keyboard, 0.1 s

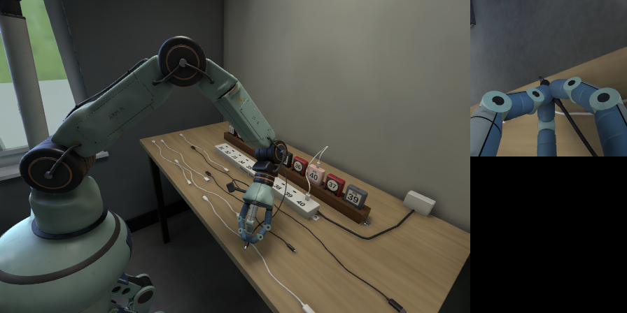R 54 486 434, -26 71 -66, 25 71 66, 1, tips 0 -3 144, 10 3 145, -10 3 146. Base. Camera 556, 2 48 88, 100 -3 0

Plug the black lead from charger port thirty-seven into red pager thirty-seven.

> d5 r10 w4 i2 e1 l2 x1
